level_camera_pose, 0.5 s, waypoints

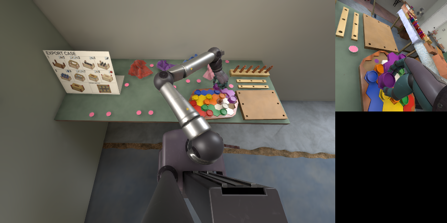R 367 660 505, 1 100 -3, 81 -2 -59, 39, tips 15 19 124, 24 73 125, 6 73 125, -10 42 56, -22 42 51. Base. Camera 797, 0 91 41, 100 0 0
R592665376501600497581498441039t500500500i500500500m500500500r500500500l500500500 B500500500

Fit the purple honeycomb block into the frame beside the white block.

R614672380500600498553498415024t501518497i499490499m500491498
